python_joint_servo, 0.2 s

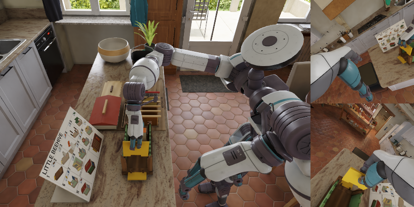R joints 116 20 -89 87 106 -56 -17, 704 180 1217, 6 3 -100, 13 99 4, 3, tips 21 45 153, 31 67 156, 5 69 154. L joints 118 80 -50 101 88 -105 20, 526 543 1492, 0 0 -100, -100 0 0, 119, tips 21 14 152, 30 -130 154, 6 -130 154. Torso joints 520. Base. Camera 712 767 1986, -12 -74 -66, -99 14 2
right.servo_j([2.018, 0.342, -1.554, 1.522, 1.844, -0.972, -0.304])
right.gripper.move(0.003)
right.move_thumb(0.021, 0.045, 0.153)
right.move_index(0.031, 0.067, 0.156)
right.move_middle(0.005, 0.069, 0.154)
left.servo_j([2.063, 1.388, -0.871, 1.770, 1.542, -1.835, 0.349])
left.gripper.move(0.119)
left.move_thumb(0.021, 0.014, 0.152)
left.move_index(0.030, -0.130, 0.154)
left.move_middle(0.006, -0.130, 0.154)
torso.move(0.520)
base.move(0.000, 0.000, 0.000)

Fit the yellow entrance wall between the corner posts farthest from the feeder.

right.servo_j([2.018, 0.345, -1.555, 1.524, 1.840, -0.965, -0.286])
right.gripper.move(0.000)
right.move_thumb(0.023, 0.060, 0.148)
right.move_index(0.030, 0.055, 0.151)
right.move_middle(0.006, 0.065, 0.152)
